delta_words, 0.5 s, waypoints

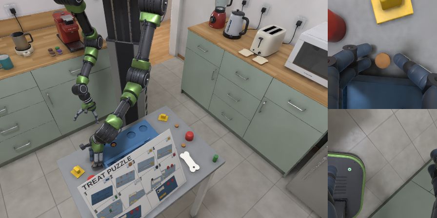R -488 1105 963, -26 92 -28, -95 -29 -6, 126, tips 0 -75 146, 12 74 147, -12 74 147. L -314 951 552, -25 91 -34, -57 15 81, 31, tips 0 24 146, 12 -24 147, -12 -23 147. Base. Camera 1826, 3 71 70, 100 -4 0

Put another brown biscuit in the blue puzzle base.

R right 0t500500500i500500500m500500500 L down 8 close 15t500492500i500508500m500508500 B500500500
